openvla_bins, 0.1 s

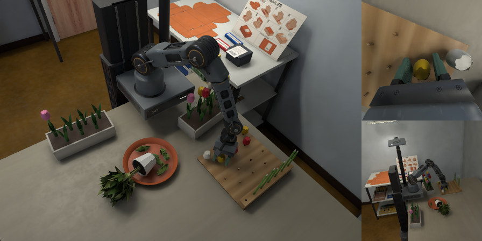R 186 179 1190, -19 85 49, -92 -33 21, 47. Base. Camera 1058, 5 -64 -77

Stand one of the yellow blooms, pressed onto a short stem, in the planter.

128 128 128 128 128 128 128 128 128 128
